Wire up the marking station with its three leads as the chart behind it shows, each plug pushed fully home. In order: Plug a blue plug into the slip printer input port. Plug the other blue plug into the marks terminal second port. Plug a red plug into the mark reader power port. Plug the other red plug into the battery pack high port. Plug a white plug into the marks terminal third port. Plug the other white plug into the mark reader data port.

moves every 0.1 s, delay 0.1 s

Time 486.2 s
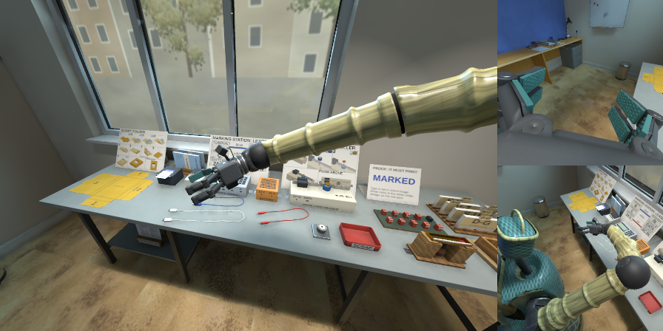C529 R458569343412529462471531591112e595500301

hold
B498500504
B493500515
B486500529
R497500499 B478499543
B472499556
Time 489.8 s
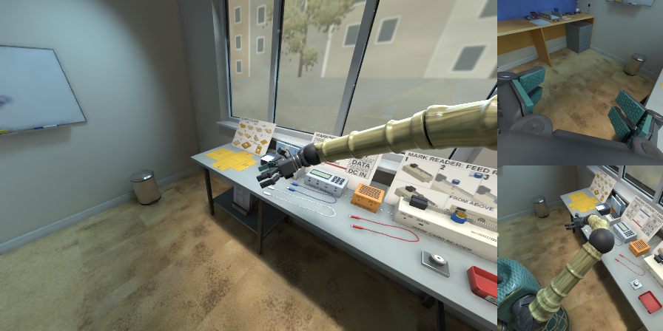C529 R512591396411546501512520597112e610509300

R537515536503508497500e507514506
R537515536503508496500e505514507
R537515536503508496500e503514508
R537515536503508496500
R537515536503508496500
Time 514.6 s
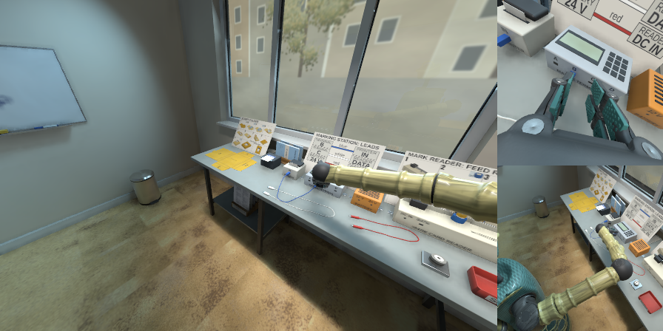C529 R599626437534566567590498456033e639556302

R513496481495482503500
R512497480495482503500
R512497479496482502500
R512497479497481502500
R511498478497481502500
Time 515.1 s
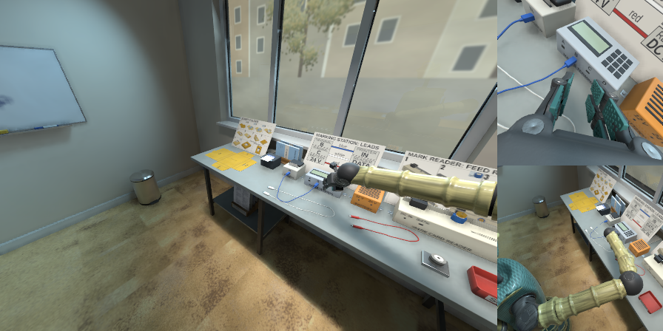C529 R606624427509573568599499488033e653553286

R512499478498481501500
R511500479499481501500
R511500478500481501500
R512500478500481501500
R512501478500481501500
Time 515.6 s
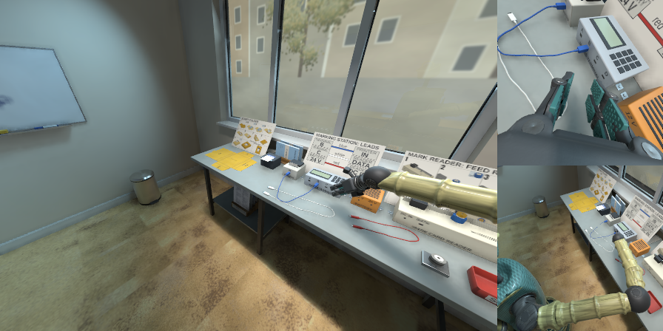C529 R612623415485574566597500522033e664555270

R511502478501481501500
R511503478501481501500
R512504478501481502500
R512505478502482503504
R512506478503482504500
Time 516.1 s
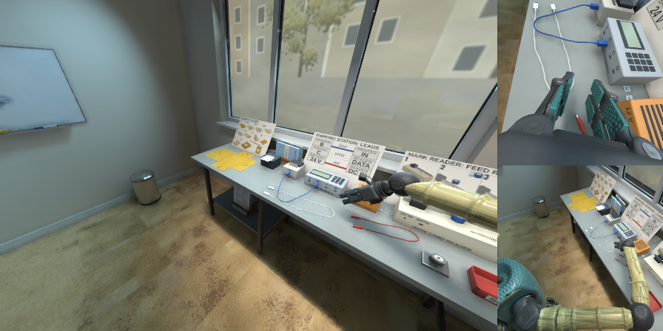C529 R618624403462573558584501554033e672566257

R512506478503481504504
R512507478503481504500
R512508478503482504503
R512510478504482505500
R513510478504483506503
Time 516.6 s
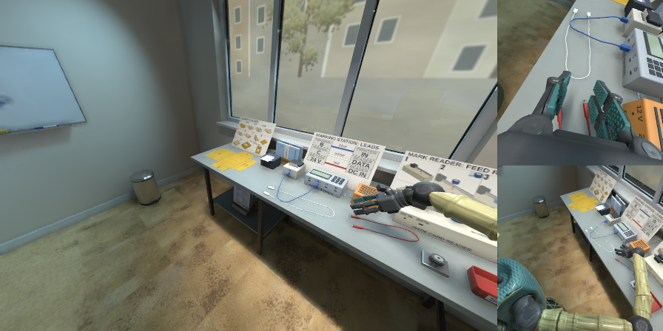C529 R624628391441566545562501579042e677580247

R512511478504483506500
R510509480504484505500
R508507484503487504500
R506504490502491503500
R502501496
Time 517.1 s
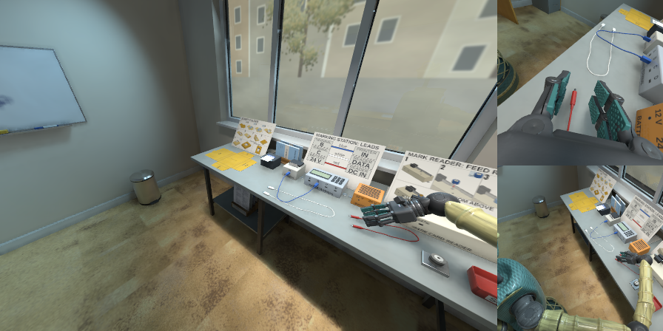C529 R630632381425558531538500592045e677590243

R500501499500499500503
hold
hold
hold
hold
R498511501499499500474
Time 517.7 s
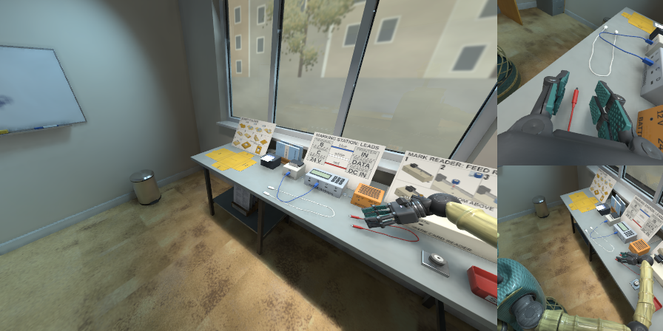C529 R630633380424557530536499593048e677591243

R497522503
R494526504500499500500
R493520503500499500500
R493513501
R496507501
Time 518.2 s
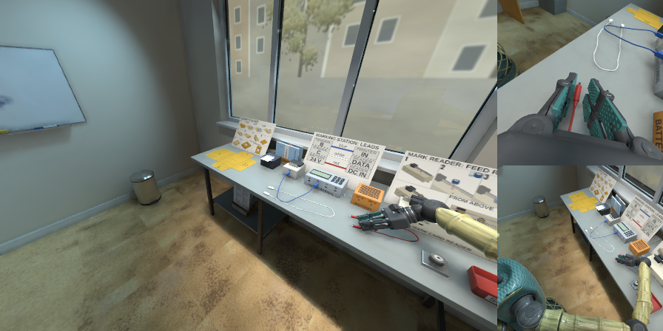C529 R628643382423557528534501594022e676594246

R498504501
R499503500
hold
hold
R500502500500500500477
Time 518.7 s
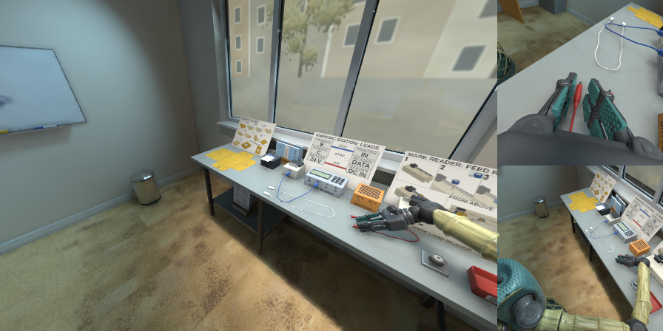C529 R628645382423557528534500594023e676595247

hold
hold
hold
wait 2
R502487499499505500500
R506474499499510499500
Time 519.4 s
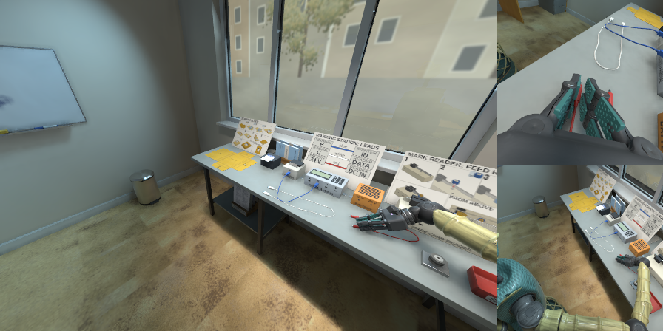C529 R628645382423557528534500594011e676596247

R509467498498514497500
R509473498497516496500
R510480499496517495500
R511485498495518495500
R511487498495518495500
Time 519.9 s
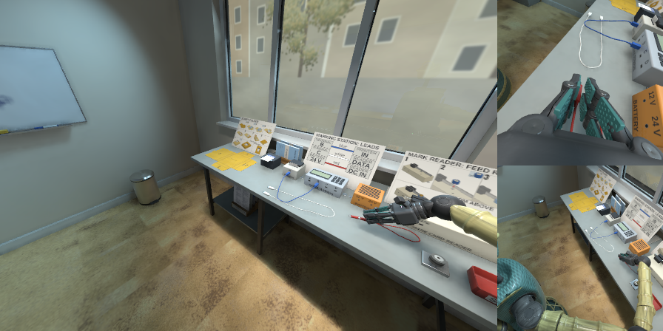C529 R632632381436563544557501582011e679586237

R511487498495518494500
R511489498496518495500
R511491497496518496500
R511493497497518497500e501487490
R512494497497519497500
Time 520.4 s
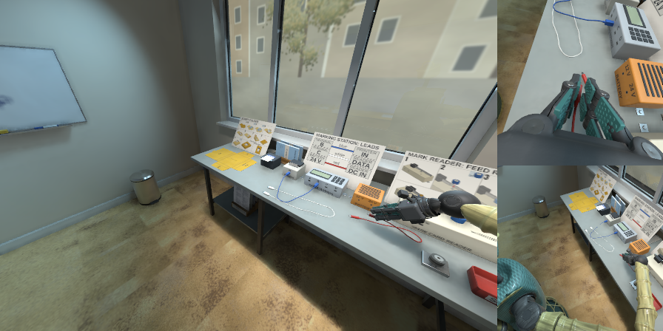C529 R639626380458571556582502558011e681574229

R513496497498519498500
R513496497499519498500
R512498497499519499500
R513499497499519500500
R513500496500519500500
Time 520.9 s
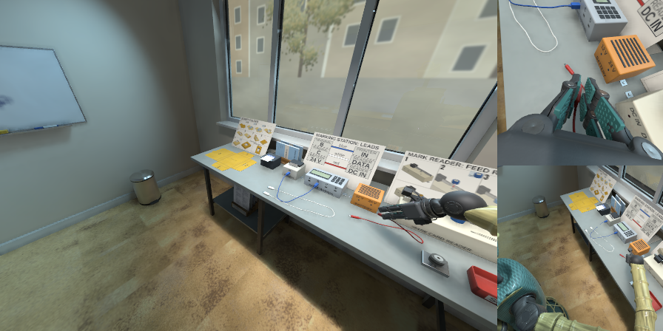C529 R645624379480574564596500530011e681568225

R513500496501520499500
R512501496501520499500e500500498
R512502496502519499500e501505497
R513504496503519498500e501505498
R513504495504519498500
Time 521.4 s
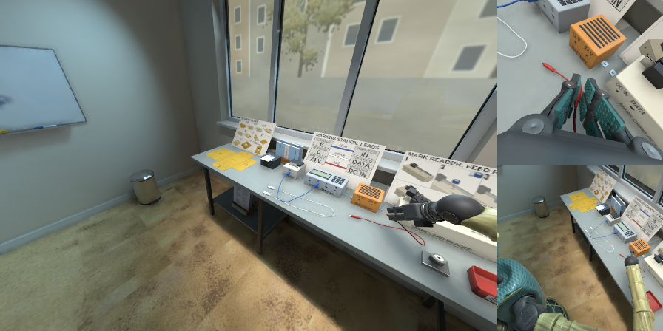C529 R652624377504573568600500494011e681567223

R511505495505518498500
R510506495506518497500
R511507495507518497500
R511508495507518497500
R511509496506518496500
